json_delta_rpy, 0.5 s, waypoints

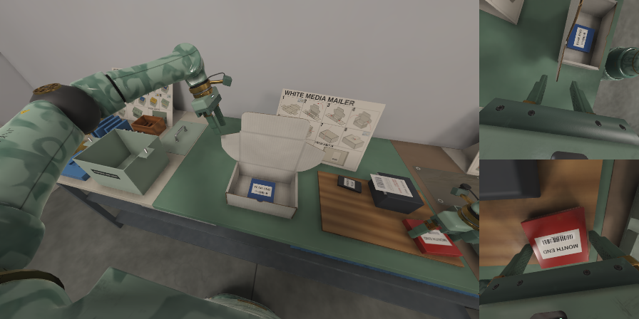R 461 -539 884, 1 0 -100, 15 -99 0, 110. L 578 209 1097, 0 -34 -94, -100 -1 1, 45. Base. Head 14 46. Camera 129 20 1424, 68 17 -72, 25 -97 0

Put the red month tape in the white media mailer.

{"right": {"position": {"x": -0.4, "y": 0.4, "z": -11.2}, "rotation": {"roll": -0.2, "pitch": -0.1, "yaw": 0.0}, "grip": 0.82}, "left": {"position": {"x": -0.1, "y": 0.3, "z": 0.3}, "rotation": {"roll": 0.0, "pitch": 0.2, "yaw": 0.3}}, "base": {"forward": 0.2, "left": -0.2, "turn_left": -0.1}, "head": {"pan": -0.1, "tilt": 0.1}}
